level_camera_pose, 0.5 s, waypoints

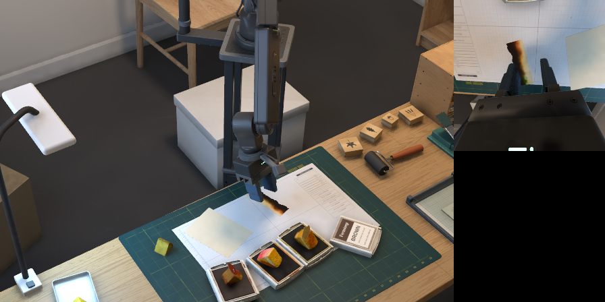R 103 1296 1285, 24 94 -24, -70 0 -71, 39. Camera 2117, 1 67 74, 100 -1 0
R526824571524594476430500429039

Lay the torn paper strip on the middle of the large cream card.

R530826575525594477433500426039
